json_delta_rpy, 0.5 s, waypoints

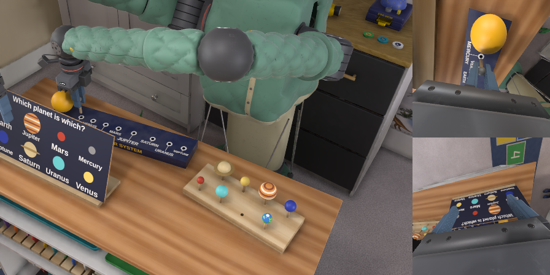R 815 -350 304, 0 0 -100, 0 -100 0, 110. L 515 -377 96, 0 0 -100, -99 -14 0, 14. Camera 1276 412 985, -65 -31 -70, -47 88 5

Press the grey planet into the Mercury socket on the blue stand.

{"right": {"position": {"x": 0.2, "y": -0.1, "z": -0.2}}, "left": {"position": {"x": 0.2, "y": -0.8, "z": -20.9}, "rotation": {"roll": 0.1, "pitch": 0.0, "yaw": 0.0}, "grip": 0.00}}
